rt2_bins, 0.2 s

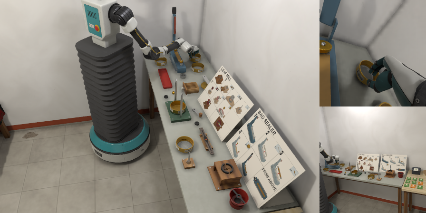R 598 -358 61, 31 5 -95, 94 14 31, 18, tips 15 31 124, 23 63 125, 6 63 125, -10 40 66, -21 39 60. Base. Camera -1148 -1442 1215, 59 49 -65, 64 -77 0

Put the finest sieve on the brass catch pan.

0 128 128 127 128 128 128 208 128 128 128 128 128 128 128 128 128 128 128 128 128 128 128 128 128 128
